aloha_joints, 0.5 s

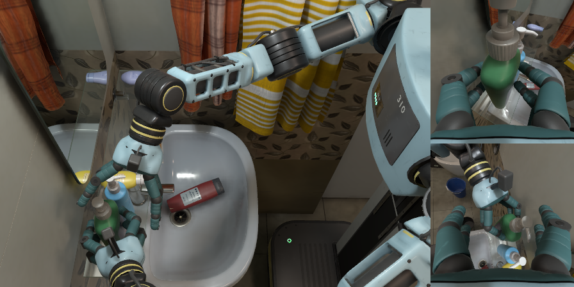R joints 78 -20 -35 39 51 -68 46, 629 199 233, 33 66 -67, 94 -20 27, 112, tips 19 -66 131, 19 66 131, -19 66 131, -19 -66 131. L joints 56 37 -39 59 -72 65 -156, 669 197 138, 40 -80 -44, -89 -45 0, 45, tips 19 32 131, 19 -29 131, -19 -33 131, -19 29 131. Torso joints 916. Camera 461 505 939, 0 -53 -85, -100 -1 0
[0.981, 0.649, -0.676, 1.037, -1.256, 1.127, -2.716, 0.40, 0.019, 0.032, 0.131, 0.019, -0.029, 0.131, -0.019, -0.033, 0.131, -0.019, 0.029, 0.131, 1.364, -0.347, -0.610, 0.684, 0.887, -1.179, 0.803, 1.00, 0.019, -0.066, 0.131, 0.019, 0.066, 0.131, -0.019, 0.066, 0.131, -0.019, -0.066, 0.131, 0.916]

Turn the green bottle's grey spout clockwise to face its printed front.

[0.984, 0.650, -0.676, 1.039, -1.256, 1.129, -2.711, 0.11, 0.019, 0.016, 0.127, 0.019, -0.004, 0.123, -0.019, -0.008, 0.125, -0.019, 0.004, 0.123, 1.331, -0.309, -0.688, 0.796, 0.868, -1.180, 0.939, 1.00, 0.019, -0.066, 0.131, 0.019, 0.066, 0.131, -0.019, 0.066, 0.131, -0.019, -0.065, 0.131, 0.914]
